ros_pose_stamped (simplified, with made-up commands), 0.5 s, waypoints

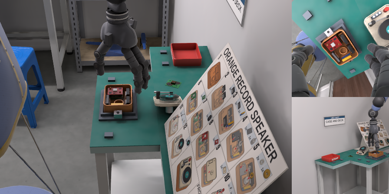R 479 39 894, 0 -5 -100, 79 -61 3, 131, tips 0 -78 177, 15 76 178, -15 76 179. Camera 510 -901 1505, 4 81 -59, 100 -5 0
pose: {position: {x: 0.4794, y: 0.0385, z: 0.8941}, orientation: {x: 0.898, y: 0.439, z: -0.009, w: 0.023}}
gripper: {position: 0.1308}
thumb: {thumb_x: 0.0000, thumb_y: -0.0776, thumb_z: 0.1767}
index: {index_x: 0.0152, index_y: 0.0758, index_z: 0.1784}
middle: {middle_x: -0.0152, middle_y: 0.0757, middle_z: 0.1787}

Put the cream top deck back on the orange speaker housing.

pose: {position: {x: 0.5364, y: 0.0248, z: 0.9002}, orientation: {x: 0.994, y: -0.046, z: 0.008, w: 0.099}}
gripper: {position: 0.1029}
thumb: {thumb_x: 0.0000, thumb_y: -0.0638, thumb_z: 0.1765}
index: {index_x: 0.0152, index_y: 0.0600, index_z: 0.1781}
middle: {middle_x: -0.0152, middle_y: 0.0619, middle_z: 0.1783}
